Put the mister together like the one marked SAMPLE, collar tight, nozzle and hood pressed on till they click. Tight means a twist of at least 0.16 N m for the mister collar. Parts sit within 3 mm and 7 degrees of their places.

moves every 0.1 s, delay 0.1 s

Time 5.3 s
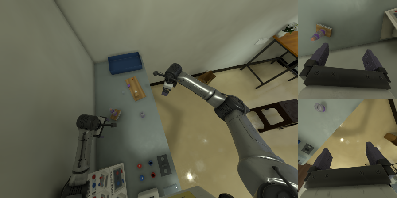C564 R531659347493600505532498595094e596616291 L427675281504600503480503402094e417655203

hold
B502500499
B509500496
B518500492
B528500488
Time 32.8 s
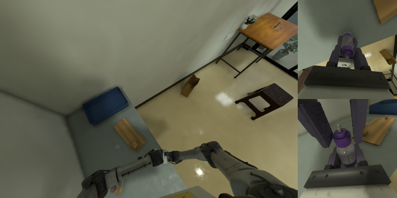C564 R507734242400509503503500600038e586656247 L511722242499600500496500600039e436659212

L500500500500443500500
L501500500500444500500
L501500500501444500500
L500500500501443500500
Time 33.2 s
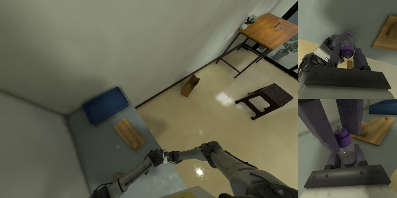C564 R507734242400509503503500600038e586656247 L510722242500600500424500565039e444662197

L500500500501443500500
L500500500501443500500
L501500500500444500500e531494473
L501500500500444500500
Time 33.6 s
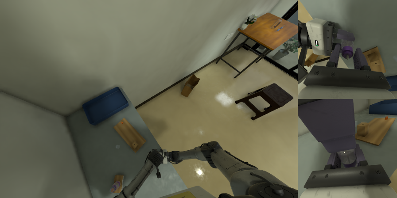C564 R507734242400509503503500600038e586656247 L510722241500600500401500487039e456661182

L501500501501443501500
L500500500501443501500e537489479
L500499500500444500500e531489485
L500499500500444500500e515495493
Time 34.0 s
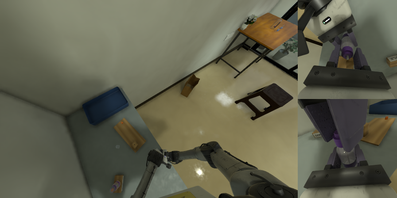C564 R507734242400509503503500600038e585656247 L510723242500600500443500418039e471657172

L501499500501443500500e505498498
L500500501501443501500e500500500
L500500500500443500500e500500500
L500500500500443500500e498501501
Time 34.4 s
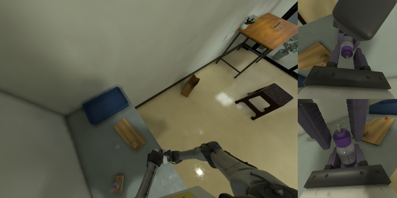C564 R507734242400509503503500600038e585656247 L510722242499600500521500402039e475656171

L500500500500456500500e501499499
L500500500501478500500
L501500500
hold
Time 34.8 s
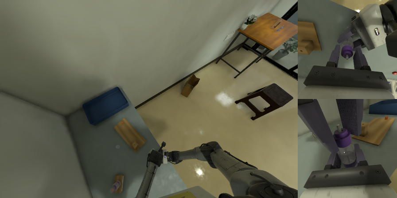C564 R507734242400509503503500600038e585656247 L510723241500600500566500425039e476656170

L500500501500500500494
hold
L500500500
hold
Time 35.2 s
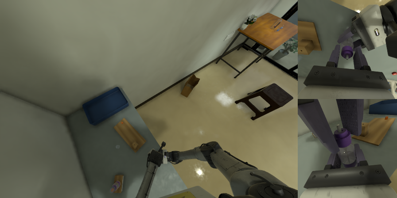C564 R507734242400509503503500600038e585656247 L510722242500600500567501425038e476656170

L500500500500500500494
hold
L500500500500500500494
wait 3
L500500500500512500500
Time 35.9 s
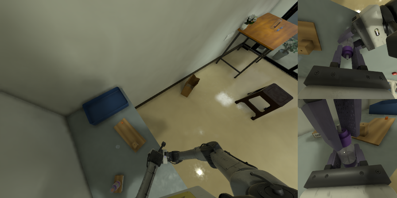C564 R507734242400509503503500600038e585656247 L510722242500600501567501425029e476656170

L500500500500534500500e475509511
L500500500499550500500
L500500500499554500500e462512522
L501500500500554500500
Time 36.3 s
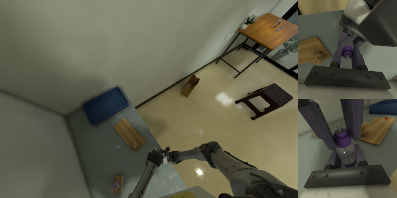C564 R507734242400509503503500600038e585656247 L510723242500600500521500402029e468658174

L500500500500555500500
L500500500499555500500e468504529
L500500500499555500500
L500500500500555500500
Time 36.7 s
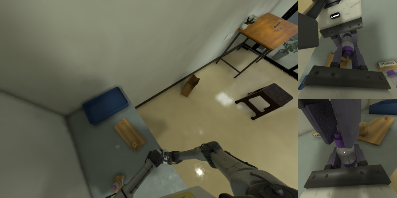C564 R507734242400508503503500600038e585656247 L510722242500600500444500417029e453662185

L500500500500555500500e475500533
L500500500500555500500
L500500501499555500500
L500500500500555501500e483494536
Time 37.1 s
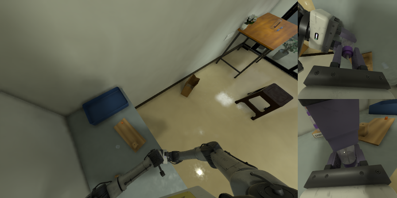C564 R507734242400509503503500600038e585656247 L510723242500600500402500482029e442662198

L501500500500555500500
L500500500500555500500
L500500500500555500500
L501500500500555501500e493489538
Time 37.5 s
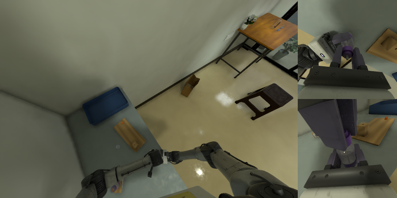C564 R507734242400508503503500600038e585656247 L510723242500600500419500559029e436659213

L501500500500555501500
L501500500500555500500
L500500500500555500500
L500500500500555500500
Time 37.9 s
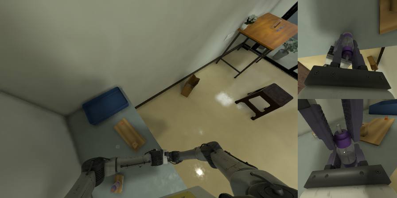C564 R507734242400509503503500600038e586656247 L510723242500600500486500599029e433654228

L501500500500554500500e505482536
L501500500500554500500
L501500500500555500500
L500500500499543500500
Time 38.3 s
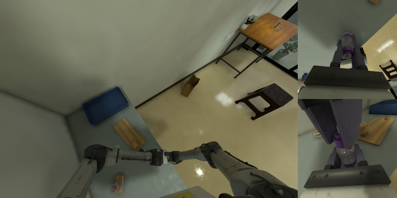C564 R507734242400509503503500600038e586656247 L510723242500600500561500579029e435646242

L500500500500522500500
L500500499500506500500
hold
hold
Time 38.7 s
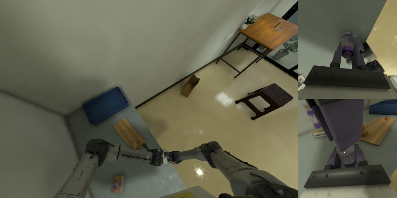C564 R507734242400509503503500600038e585656247 L510723242500600500582500558029e437642249

L501500500500522500500
L501500500500544500500
L500500500499554500500e511485520
L500500500499555500500e505493509
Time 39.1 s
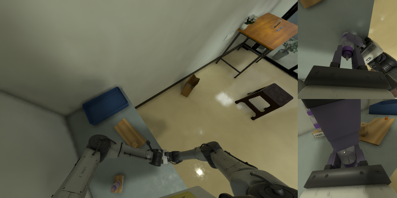C564 R507734242400508503503500600038e586656247 L510723242500600500598500521029e439639253

L500500499500555500500e503497504
L500500499500555500500e502498502
L500500500500555500500e501499501
L500500500500554500500e500500499
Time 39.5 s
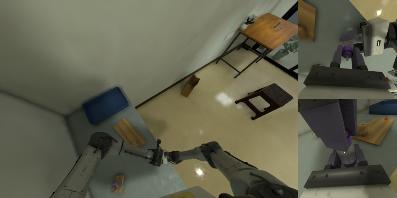C564 R507734242400509503503500600038e585656247 L510723242500600500583500445029e441637256

L500500499500545500500e501500500
L501500500499533500500
L500500500499521500500
L501500501500514500500
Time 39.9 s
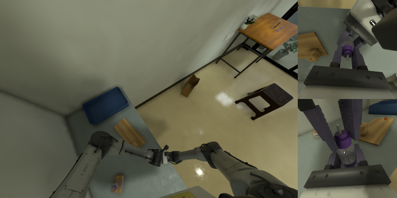C564 R507734242400508504504500600038e585656247 L510723242499600500540500408029e441636257

hold
hold
hold
L500500500500501500511
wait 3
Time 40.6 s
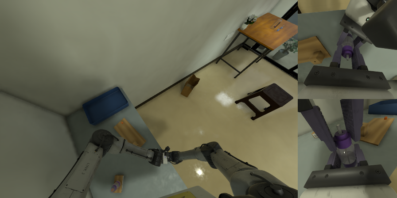C564 R507734242400509504504500600038e585656247 L510723242499600500533500406029e443635258

hold
hold
L500492500500497500500
L500477500501489500500
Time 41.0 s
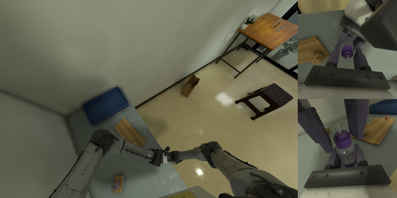C564 R507734242400509503503500600038e585656247 L510723242499600500532500405040e443635259

L497469503503476499500
L491472509505462499500e472506489
L486483513505452498500
L483495516505449497500
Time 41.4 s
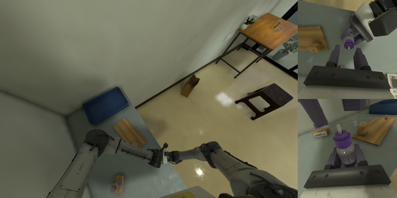C564 R507734242400509503503500600038e585656247 L509713243500600504561503421040e436635258

L482502517506448495500
L482505517506448494500
L482505517505449494500
L482505518505449493500
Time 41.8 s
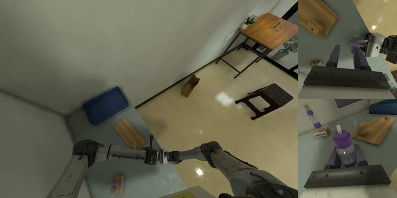C564 R507734242400509503503500600038e586656247 L502712250501599512599501484040e424641246

L482505518506449492500
L482506517506450491500
L482506517506450490500
L482505518506450488500
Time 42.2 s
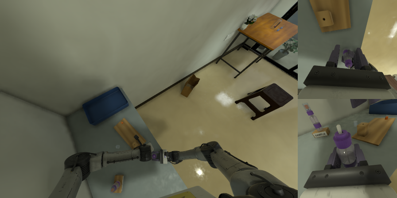C564 R507734242400509503503500600038e585656247 L494714258500598519583489554040e417647232

L482504518505450487500
L482505518505450486500
L483505517505451486500
L483505517505451485500
